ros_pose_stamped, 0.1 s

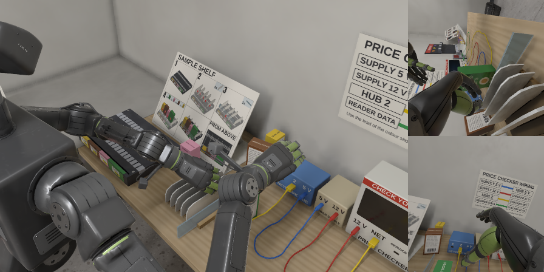R 482 -370 262, 64 26 -73, 76 -35 54, 96, tips 15 -12 123, 21 106 124, 4 106 125, -13 107 122, -28 104 102. L 451 -204 102, 70 -13 -70, 18 98 0, 9, tips 15 -35 124, 23 -59 125, 6 -59 125, -10 -40 66, -22 -39 59. Base. Camera -190 -676 887, 63 49 -61, 62 -79 0
right_pose: {position: {x: 0.4820, y: -0.3697, z: 0.2623}, orientation: {x: 0.741, y: 0.560, z: 0.358, w: 0.094}}
right_gripper: {position: 0.0960}
right_thumb: {thumb_x: 0.0150, thumb_y: -0.0120, thumb_z: 0.1231}
right_index: {index_x: 0.0211, index_y: 0.1057, index_z: 0.1242}
right_middle: {middle_x: 0.0040, middle_y: 0.1062, middle_z: 0.1253}
right_ring: {ring_x: -0.0125, ring_y: 0.1067, ring_z: 0.1216}
right_little: {little_x: -0.0282, little_y: 0.1044, little_z: 0.1022}
left_pose: {position: {x: 0.4510, y: -0.2044, z: 0.1023}, orientation: {x: 0.081, y: 0.918, z: -0.036, w: 0.386}}
left_gripper: {position: 0.0091}
left_thumb: {thumb_x: 0.0147, thumb_y: -0.0347, thumb_z: 0.1242}
left_index: {index_x: 0.0233, index_y: -0.0588, index_z: 0.1249}
left_middle: {middle_x: 0.0060, middle_y: -0.0588, middle_z: 0.1250}
left_ring: {ring_x: -0.0099, ring_y: -0.0401, ring_z: 0.0659}
left_little: {little_x: -0.0216, little_y: -0.0394, little_z: 0.0591}
base: {forward: 0.0000, left: 0.0000, turn_left: 0.000}

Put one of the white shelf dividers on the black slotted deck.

right_pose: {position: {x: 0.4819, y: -0.3698, z: 0.2622}, orientation: {x: 0.741, y: 0.560, z: 0.359, w: 0.094}}
right_thumb: {thumb_x: 0.0149, thumb_y: -0.0119, thumb_z: 0.1231}
right_ring: {ring_x: -0.0126, ring_y: 0.1067, ring_z: 0.1216}
left_pose: {position: {x: 0.4488, y: -0.2037, z: 0.0919}, orientation: {x: 0.087, y: 0.918, z: -0.023, w: 0.385}}
left_gripper: {position: 0.0087}
left_thumb: {thumb_x: 0.0145, thumb_y: -0.0353, thumb_z: 0.1242}
left_index: {index_x: 0.0233, index_y: -0.0588, index_z: 0.1250}
left_middle: {middle_x: 0.0060, middle_y: -0.0581, middle_z: 0.1250}
left_ring: {ring_x: -0.0099, ring_y: -0.0401, ring_z: 0.0660}
left_little: {little_x: -0.0214, little_y: -0.0394, little_z: 0.0591}
